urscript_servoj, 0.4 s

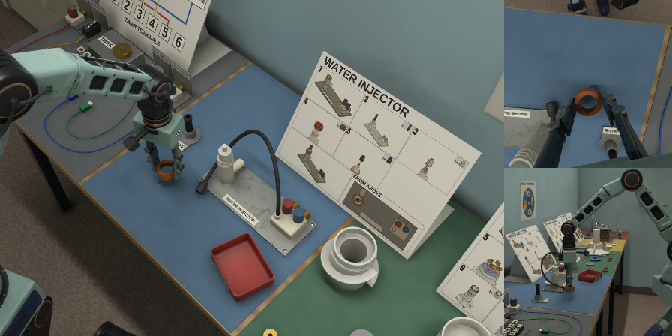R joints 30 33 10 101 -7 47 -15, 486 -190 61, -1 1 -100, 4 100 1, 48. Torso joints 279. Base. Camera -175 -672 1149, 55 21 -81, 37 -93 0
servoj([0.5252, 0.5721, 0.1660, 1.7707, -0.1135, 0.8220, -0.2630])
rq_move(166)
set_torso([0.279])
set_base([0.000, 0.000, 0.0000])

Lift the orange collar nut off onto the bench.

servoj([0.4735, 0.6348, 0.1014, 1.7908, -0.0856, 0.7271, -0.0599])
rq_move(183)
